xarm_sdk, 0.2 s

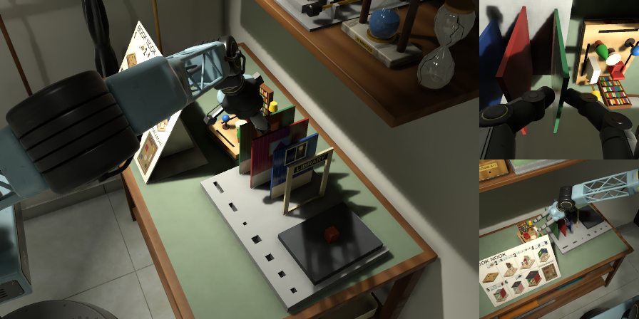R 773 99 201, 43 16 -89, -16 98 10, 9, tips 0 -18 176, 30 122 160, 0 15 178, -30 121 160. Base. Camera 374 -699 973, 28 64 -71, 92 -40 0
arm.set_servo_cartesian([772.7, 98.9, 201.2, 173.9, 26.3, -173.4])
arm.set_gripper_position(53)
arm.move_thumb(0.0, -17.8, 175.8)
arm.move_index(30.3, 121.5, 159.9)
arm.move_middle(0.0, 14.9, 178.1)
arm.move_ring(-30.3, 121.2, 160.1)
base.move(0.0, 0.0, 0.0)

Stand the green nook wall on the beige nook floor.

arm.set_servo_cartesian([773.9, 98.9, 199.9, 173.9, 26.5, -173.3])
arm.set_gripper_position(3)
arm.move_thumb(0.0, -12.8, 175.8)
arm.move_index(30.3, 125.3, 156.3)
arm.move_middle(0.0, 9.9, 178.1)
arm.move_ring(-30.3, 125.0, 156.5)
base.move(0.1, 0.0, 0.0)
